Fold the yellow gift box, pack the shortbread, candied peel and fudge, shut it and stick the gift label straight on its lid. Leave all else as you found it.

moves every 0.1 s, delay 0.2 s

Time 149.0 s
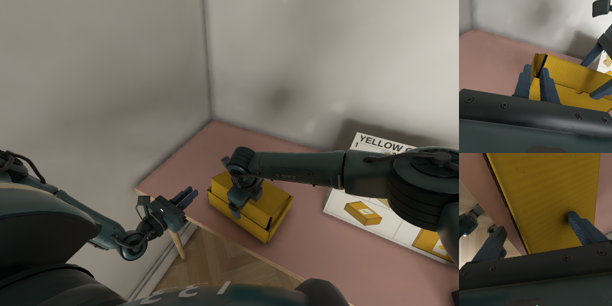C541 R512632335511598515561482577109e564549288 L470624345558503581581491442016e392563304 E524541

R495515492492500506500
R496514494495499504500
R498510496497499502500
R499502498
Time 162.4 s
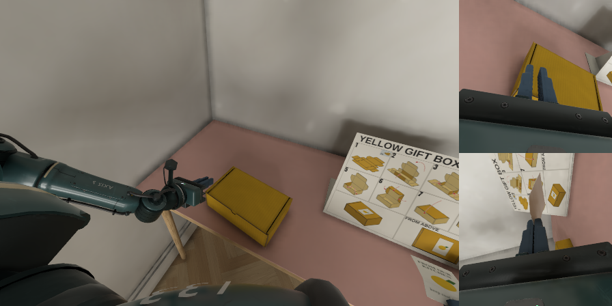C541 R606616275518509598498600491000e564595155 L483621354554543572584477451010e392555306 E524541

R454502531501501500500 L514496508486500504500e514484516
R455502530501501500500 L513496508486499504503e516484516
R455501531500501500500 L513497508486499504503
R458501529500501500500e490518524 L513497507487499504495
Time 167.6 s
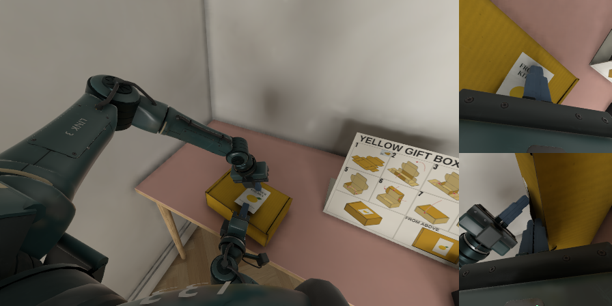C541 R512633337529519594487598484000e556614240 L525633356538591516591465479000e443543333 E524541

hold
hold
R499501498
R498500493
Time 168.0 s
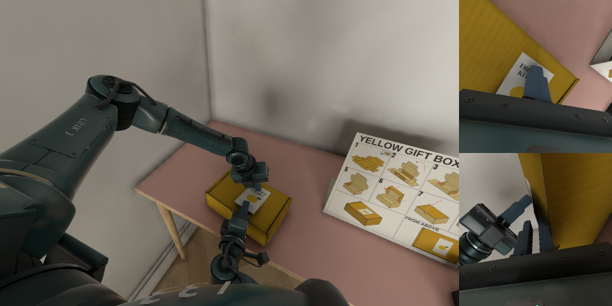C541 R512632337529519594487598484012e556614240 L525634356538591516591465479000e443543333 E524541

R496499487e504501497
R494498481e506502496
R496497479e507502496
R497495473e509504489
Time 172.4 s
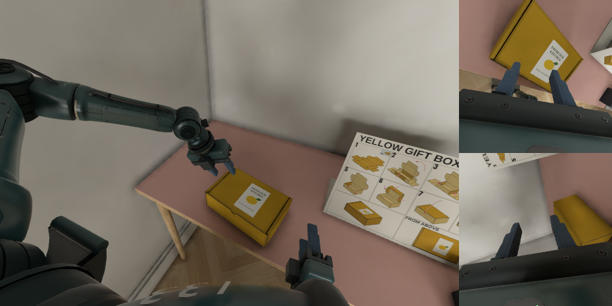C541 R547614305528519594487598484050e597607216 L495609351539591516591465479050e408533320 E524541

hold
hold
hold
hold
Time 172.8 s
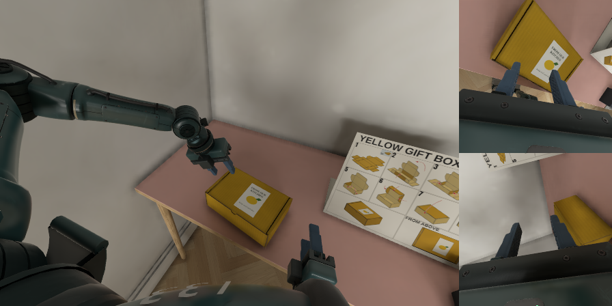C541 R548614305528519594487598484050e597607215 L495609351538591516591465479050e408533320 E524541

hold
hold
hold
hold
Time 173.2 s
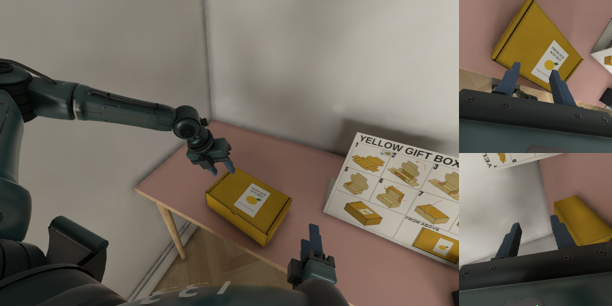C541 R548614305528519594487598484050e597607215 L495609351538591516591465479050e408533320 E524541

hold
hold
hold
hold
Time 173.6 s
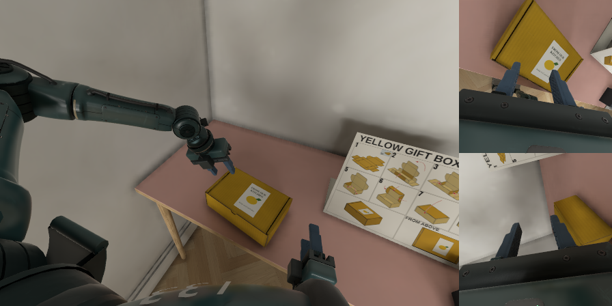C541 R548614305528519594487598484050e597607215 L495609351538591516591465479050e408533320 E524541

done
